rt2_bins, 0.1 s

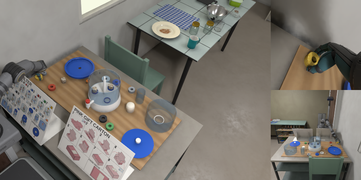R 551 285 26, 0 0 -100, 34 94 0, 44, tips 13 10 104, 20 66 105, 5 66 105. Base. Camera -43 -874 1317, 57 34 -75, 62 -78 11

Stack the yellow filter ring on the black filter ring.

0 127 128 136 128 128 128 164 128 128 128 128 128 128 128 128 128 128 128 128
